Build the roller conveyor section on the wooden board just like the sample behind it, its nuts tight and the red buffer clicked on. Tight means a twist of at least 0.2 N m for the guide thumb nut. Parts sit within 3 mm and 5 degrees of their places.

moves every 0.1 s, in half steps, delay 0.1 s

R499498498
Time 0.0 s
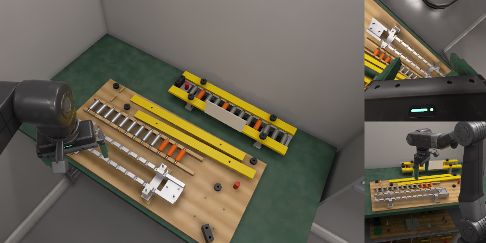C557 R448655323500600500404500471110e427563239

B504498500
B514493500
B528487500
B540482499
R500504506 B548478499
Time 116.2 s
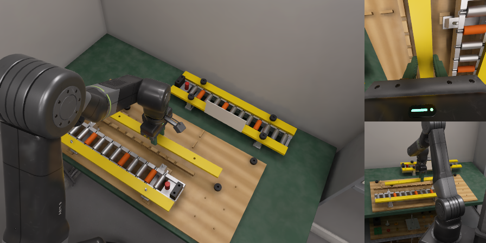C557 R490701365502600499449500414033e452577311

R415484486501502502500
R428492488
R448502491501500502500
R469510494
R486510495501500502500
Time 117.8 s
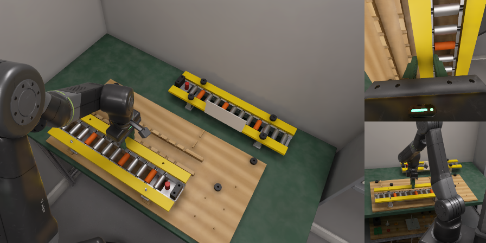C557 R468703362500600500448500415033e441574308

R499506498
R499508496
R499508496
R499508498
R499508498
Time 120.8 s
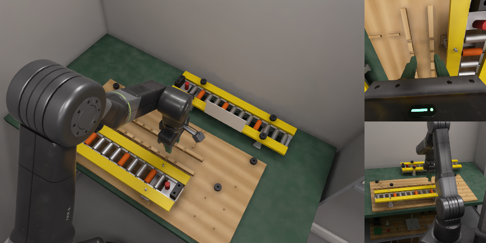C557 R511703359499600500448499415038e465581311

R604510492
R605512490
R605512490
R605510490
R606510492
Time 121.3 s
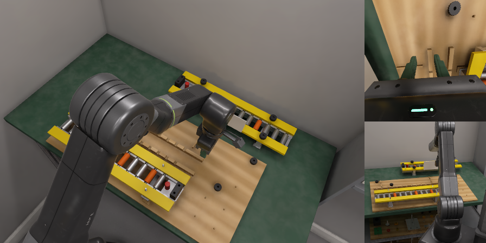C557 R540706357499600500448499415038e482591313

R604510492
R604510492
R603510490
R597512492
R583514494
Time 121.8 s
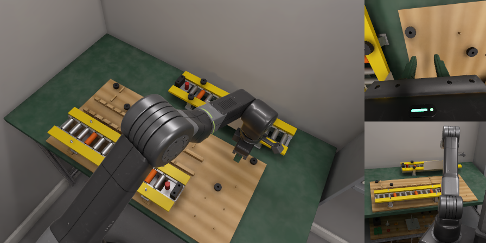C557 R569710356499600500448499415038e499607315

R563516495
R538516496
R518516497
R506508498
hold
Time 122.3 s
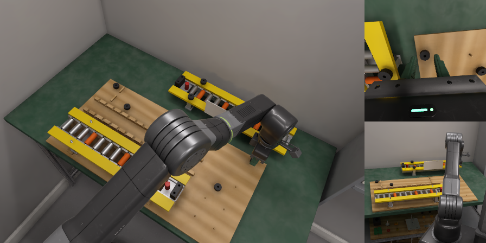C557 R579714355499600500448499415038e505615315

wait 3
R498498501
hold
hold
R498512499
R498526499
R498528501
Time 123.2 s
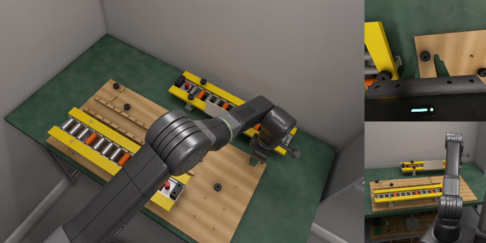C557 R579716355500600500448500415038e505616316

R498520501
R498512499
hold
hold
hold
R498498499502500499462
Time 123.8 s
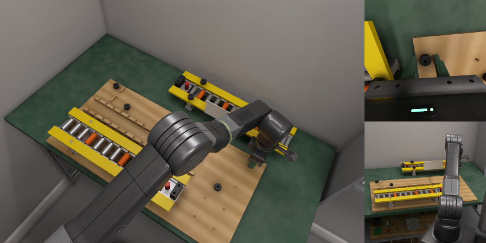C557 R579720355500600500448500415038e506618317

hold
hold
R500498500
hold
hold
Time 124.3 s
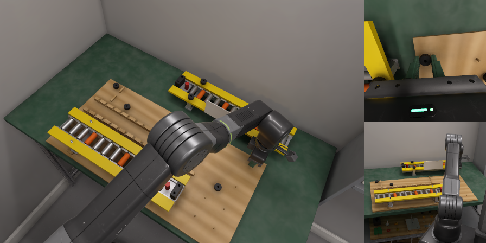C557 R579720356500600501448500415025e506618316

R498488499
R495470497
R481448493
R458432484
R432434477
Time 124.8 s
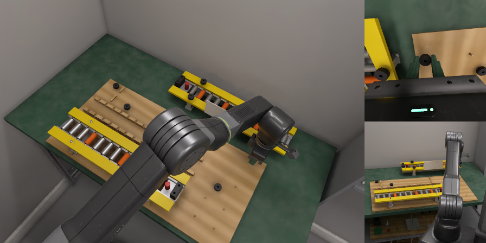C557 R575710354500600501448501415025e502609314

R409454471
R398472468498500501500
R395482466
R393484465
R393486465
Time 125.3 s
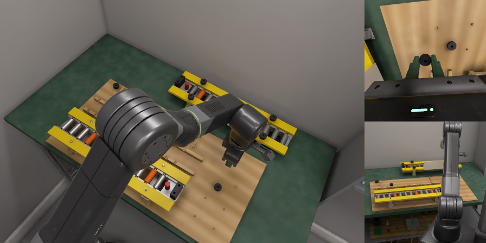C557 R551703346500600500448500415025e488591308

R393484465
R393484465
R395484464
R395486466
R394486467
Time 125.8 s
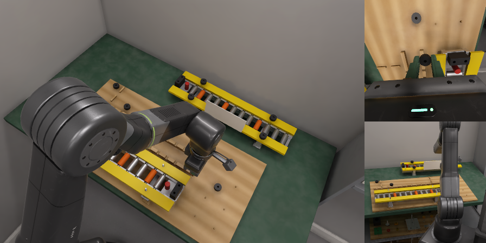C557 R522699337501600500448500415025e470576299

R393484465
R395486464
R395488466
R405494470
R418504475
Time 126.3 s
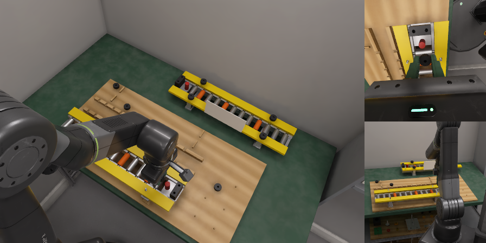C557 R491696327501600500448500415025e449565286

R443516480
R468522488
R486518495
R496508499
hold
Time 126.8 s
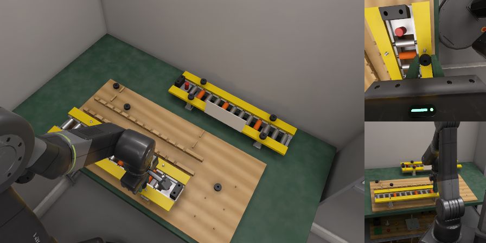C557 R483700324500600500448500415025e447565286

hold
R507500496
R514504492
R511512493
R505516495
R501516498
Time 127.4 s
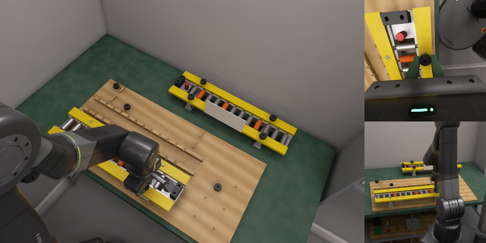C557 R485702323500600500448500415025e449566288

R499512498
R498508501
R498506501
hold
hold
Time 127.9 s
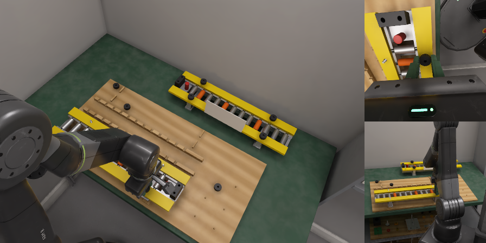C557 R485704323500600500448500415025e450567290

R498500499500528500500
R498500499500558500500
R498500499500580500500
R498500499500596500500
R498500499500602500500
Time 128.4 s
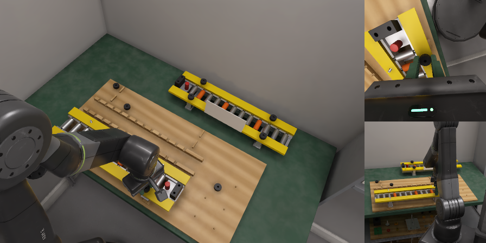C557 R486704323500600500415500448025e450567290

R498500499500602500500
R498500499500602500500
R498500499500604500500
R498500499500604500500
R498500499500602500500
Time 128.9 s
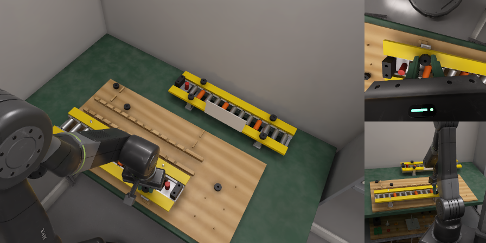C557 R486705323500600500409500541025e450567290

R498500499500602500500
R496500499500604500500
R496500499500604500500
R496500499500602500500
R496500499500602500500
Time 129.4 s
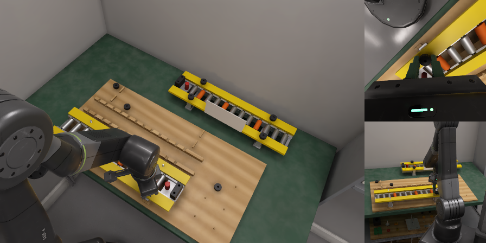C557 R486705323500600500483500599024e450567290

R496500499500602500500
R496500499500604500500
R496500501500604500500
R496500501500602500500
R496500501500602500500
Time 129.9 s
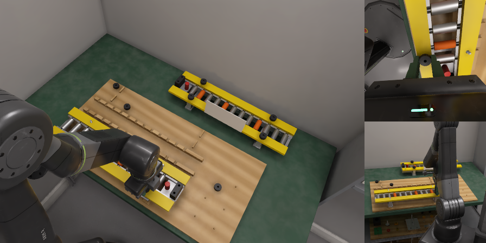C557 R486705323500600500572500570024e450567290

R496500501500602500500
R496500501500600500500
R496500501501588502500
R496500501501570502500
R496500501500540500500
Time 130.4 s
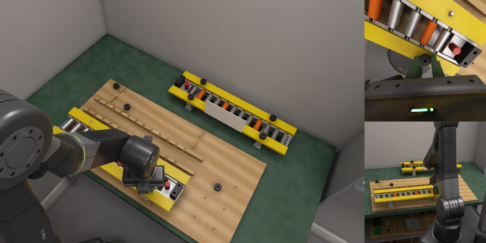C557 R486705322500600500599500488024e450567290

hold
R498500501501502502500
hold
hold
R498500501501500502510
R496500501500500500509
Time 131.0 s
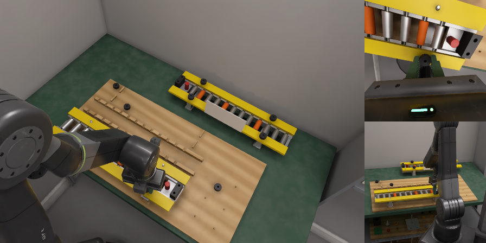C557 R486705322500600500597500476024e450567290

hold
R498500501501498502500
R500498500501494502500
R500498500500472500500
R498498499500444500500
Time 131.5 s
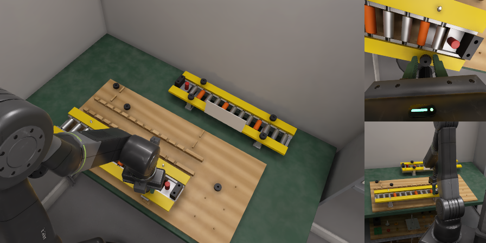C557 R486705323500600500599500485033e450567290

R498500499500418500500
R499500498500404500500
R499500498500398500500
R498498499500396500500
R498498501500394500500
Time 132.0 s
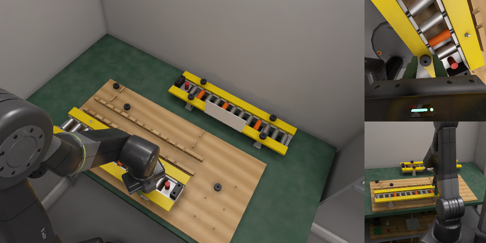C557 R486705323500600499580500560033e450567290

R498500501500394500500
R500500500501396502500
R499498498500396500500
R499498498500396500500
R498500499500396500500
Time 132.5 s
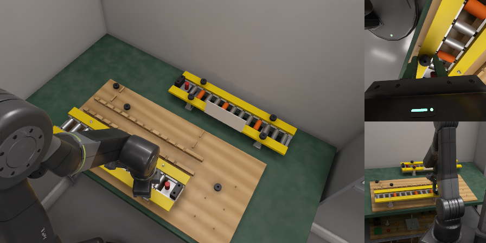C557 R486705323500600500484500599033e450567290

R498500501500396500500
R498500499500396500500
R499498498500396500500
R499498498500396500500
R498500501500396500500
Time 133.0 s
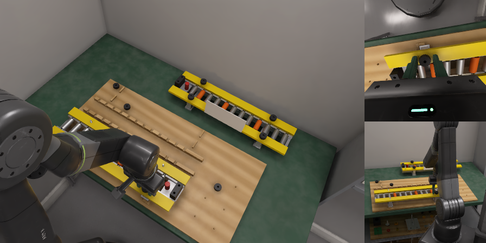C557 R486705323500600500413500550033e450567290

R498500501500396500500
R500498500500396500500
R499498498500396500500
R498500499500396500500
R498500499500396500500
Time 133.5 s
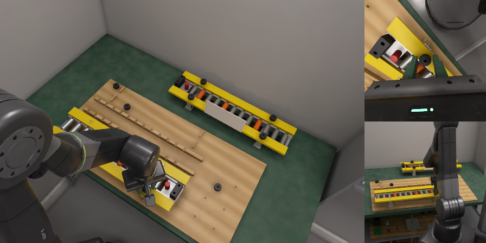C557 R485705323500600500415500447033e450567290

R499500498500396500500
R499498498502396499500
R498498501502394499500
R498498499500394500500
R499500498500396500500
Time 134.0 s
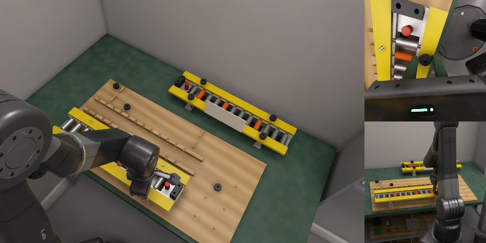C557 R485705323500600500499500400033e450567290

R500500500500400500500
R498500501500412500500
R498500499500428500500
R499498498502460499500
R499498498502488499500
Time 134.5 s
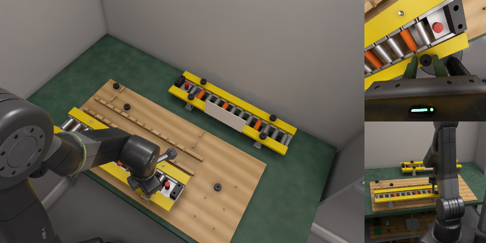C557 R485705323499600500564500423033e450567290

R498498499500498500500
hold
R500500500500500500467
hold
hold
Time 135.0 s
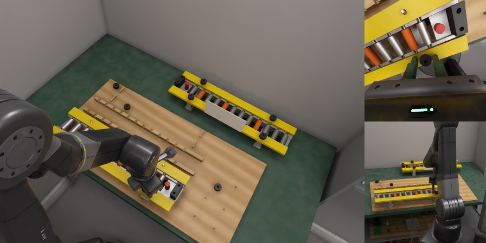C557 R486705323499600500565500424033e450567290

hold
hold
hold
R498498499500506500500
R498498499500530500500
R498498499499556498500
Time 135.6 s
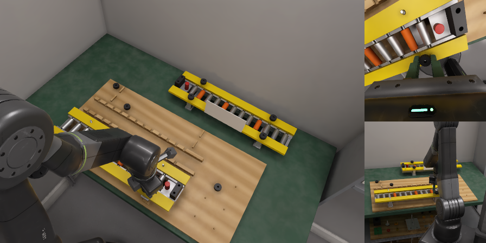C557 R486705323499600500562500421024e450567290

R498500499499580498500
R498500499500596500500
R498500499500604500500
R498500501500606500500
R498500501500604500500
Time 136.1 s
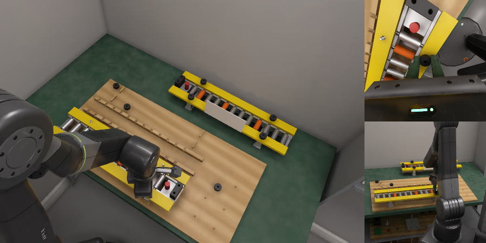C557 R486705323500600500483500401024e450567290

R498500501500604500500
R498500501500606500500
R498500501500606500500
R498500501500604500500
R498500501500604500500
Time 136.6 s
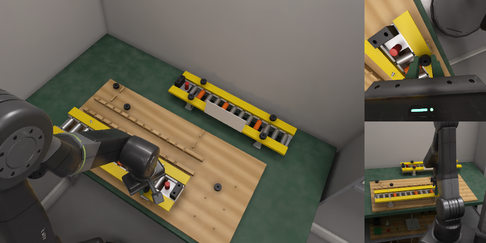C557 R486705323500600500412500452024e450567290

R498500501500604500500
R498500501500604500500
R498500501500606500500
R498500501500606500500
R498500499500604500500
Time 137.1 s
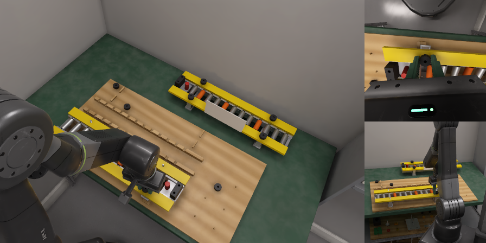C557 R486705323500600500417500555024e450567290

R498500499499604498500
R498500499500604500500
R498500499500604500500
R498500499500606500500
R498500499500606500500
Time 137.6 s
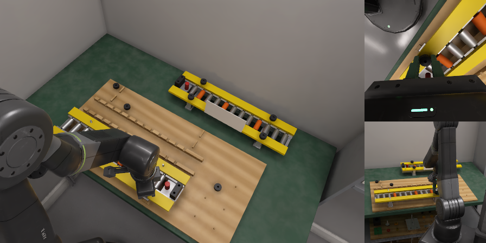C557 R486705323500600500500500600024e450567290

R498500499500604500500
R498500499500604500500
R498500499500606500500
R498500499500606500500
R498500499500604500500
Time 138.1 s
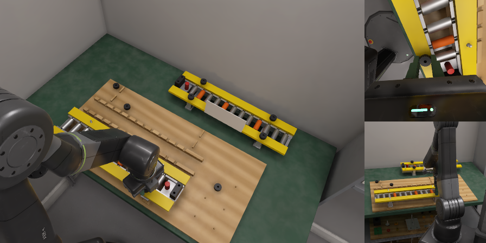C557 R486705323500600500578500563024e450567290

R498500499500602500500
R498500499500590500500
R498500499500570500500
R498500499500540500500
R498500499500514500500
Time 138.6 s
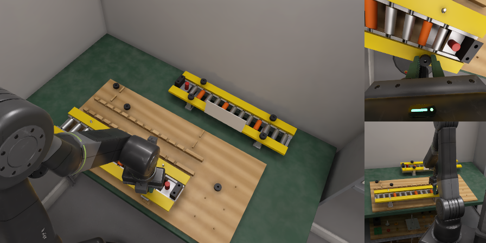C557 R486705323500600500598500478024e450567290

hold
hold
R498500499500500500510
R498500499500500500509
hold
hold
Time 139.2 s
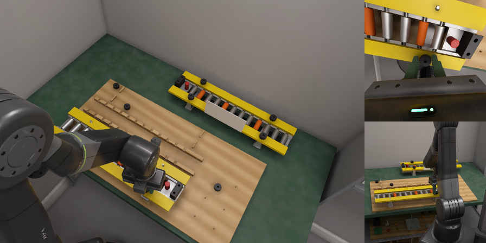C557 R485705323500600500597500475034e450567291

R498498501500484500500
R498498501500458500500
R500500500500430500500
R499500498500410500500
R499498498500400500500
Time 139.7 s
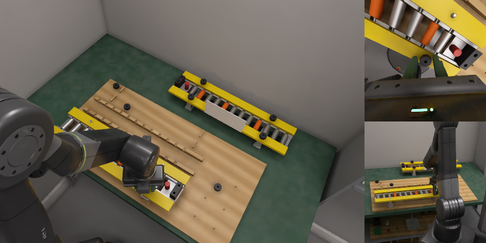C557 R485705323500600499597500523033e450567291

R498498501500396500500
R498500501500394500500
R499500498500396500500
R499500498500396500500
R498498501500396500500
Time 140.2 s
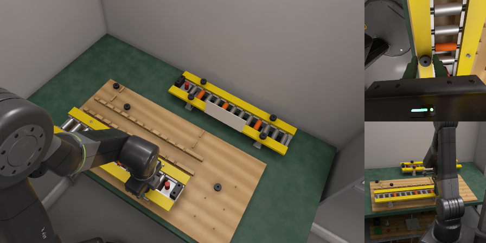C557 R486705323500600500534500594033e450567291

R498498501500396500500
R499498498500396500500
R499500498500396500500
R498500499500396500500
R498500499500396500500
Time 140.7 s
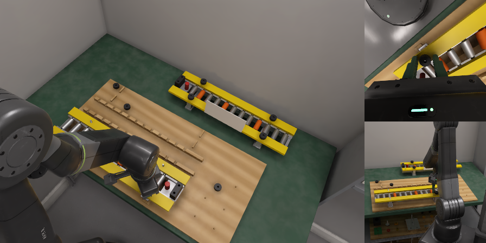C557 R485705323500600500440500580033e450567290

R500498500500396500500
R500498500500396500500
R498500499500394500500
R498500499500394500500
R499500498500396500500
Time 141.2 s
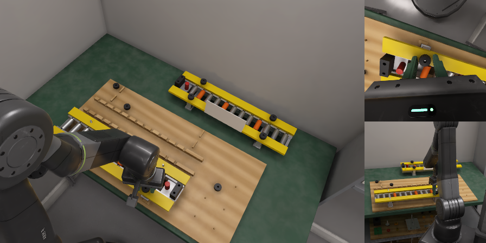C557 R485705323500600500400500504033e450567290

R500498500500396500500
R498498501499396498500
R498500499499396498500
R498500499500396500500
R499500498500396500500
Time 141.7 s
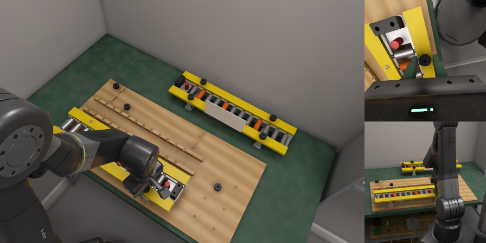C557 R485705323500600500450500413033e450567291

R499498498500396500500
R498498499500396500500
R498498501500396500500
R500500500500404500500
R500500500500418500500
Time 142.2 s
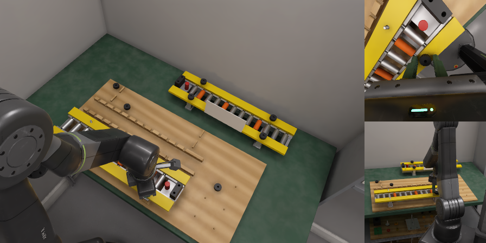C557 R485705323500600500535500406033e450567290

R498500499500444500500
R498498499500476500500
hold
hold
R499500498500500500500
hold
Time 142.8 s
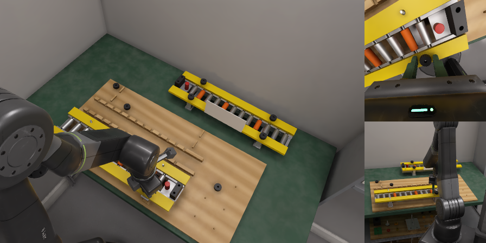C557 R486705323500600500564500423033e450567291

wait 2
R498498501500500500467
hold
R498500499
hold
R498500499502504499500
R498500499502528499500
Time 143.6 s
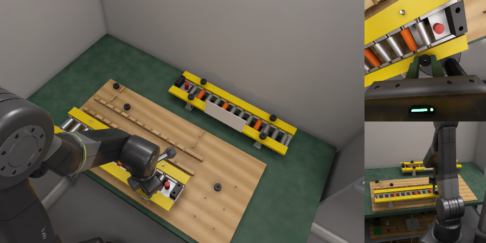C557 R486705323500600500564500423025e450567290

R498500499500558500500
R498500499500582500500
R498500499500596500500
R498500499500602500500
R498500499500604500500
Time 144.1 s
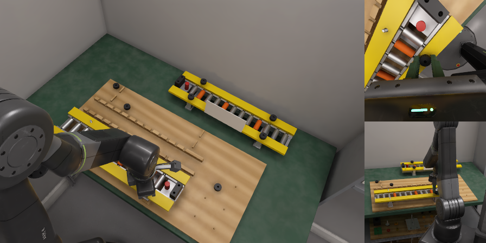C557 R486705323500600500502500400025e450567290

R498500499500604500500
R498500499500604500500
R498500499500604500500
R498500499500604500500
R498500499500604500500
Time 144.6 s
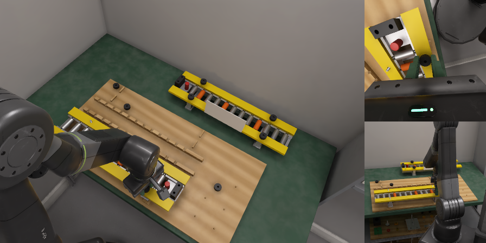C557 R486705323500600500418500443025e450567290

R498500499500604500500
R498500499500604500500
R498500499500606500500
R498500499500606500500
R498500499500604500500
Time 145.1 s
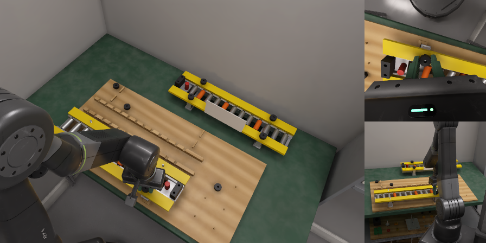C557 R486705323500600500407500538025e450567290

R498500499500604500500
R498500499500604500500
R498500499500604500500
R498498499500604500500
R498498499500604500500
